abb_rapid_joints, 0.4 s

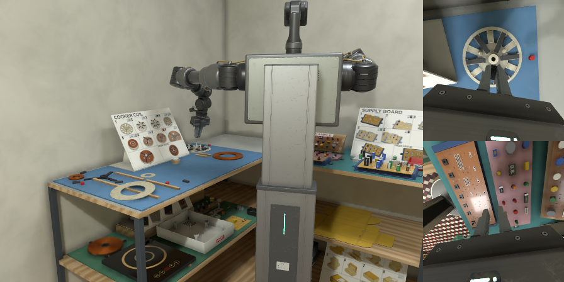R joints 103 7 -125 88 -56 14 -79, 550 -101 959, 0 0 -100, 94 -34 0, 19. L joints 91 58 -110 81 -65 -15 -19, 564 569 941, 22 26 -94, 75 -66 -1, 13. Torso joints 810. Base. Camera -1349 -49 1312, 94 26 -20, 27 -96 -1
T_ROB_R: MoveAbsJ [102.6,7.0,-125.4,88.0,-56.4,13.8,-78.7], vmax, fine, tool0;
T_ROB_R: g_MoveTo 19.0;
T_ROB_L: MoveAbsJ [90.9,58.3,-110.1,80.7,-65.0,-15.2,-19.4], vmax, fine, tool0;
T_ROB_L: g_MoveTo 12.9;
Set_torso [809.6];
Set_base [0.0,0.0,0.0];

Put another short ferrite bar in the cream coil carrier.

T_ROB_R: MoveAbsJ [102.8,7.1,-125.3,88.3,-56.5,13.9,-78.5], vmax, fine, tool0;
T_ROB_L: MoveAbsJ [86.3,50.3,-114.7,61.3,-58.9,-22.1,-9.8], vmax, fine, tool0;
T_ROB_L: g_MoveTo 7.0;
Set_torso [807.8];
